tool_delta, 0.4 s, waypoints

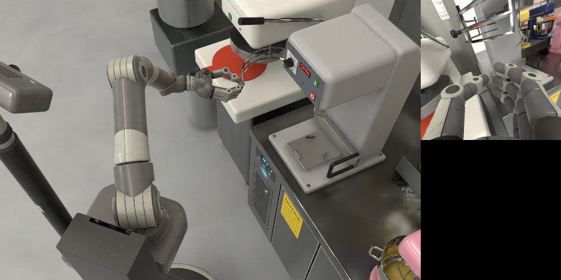R 57 1215 1185, 98 15 9, 4 31 -95, 7, tips 0 -17 176, 30 14 178, 0 14 178, -30 14 178. Camera 2352, -3 80 60, 100 4 0

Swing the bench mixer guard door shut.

R540428495503500507500t500499500i500500500m500500500r500500500
